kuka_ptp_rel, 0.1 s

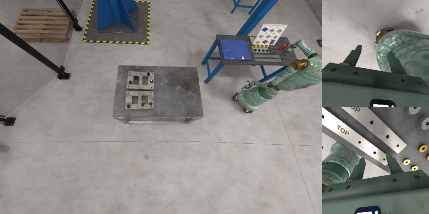R joints 64 28 -56 92 106 -131 53, 520 -167 860, 0 0 -100, 71 -70 0, 56. L joints -14 7 -9 63 17 -46 18, 145 259 423, 0 0 -100, -3 -100 0, 70. Torso joints 289. Base. Camera -616 2011 2161, 29 -8 -95, -10 -99 5

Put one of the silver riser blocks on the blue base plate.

R: PTP_REL {A1 0.02, A2 0.00, A3 -0.03, A4 0.05, A5 0.03, A6 -0.02, A7 0.08}
L: PTP_REL {A1 -2.01, A2 1.94, A3 1.05, A4 6.24, A5 3.41, A6 -4.93, A7 -0.23}
L: GRIP(54.3)
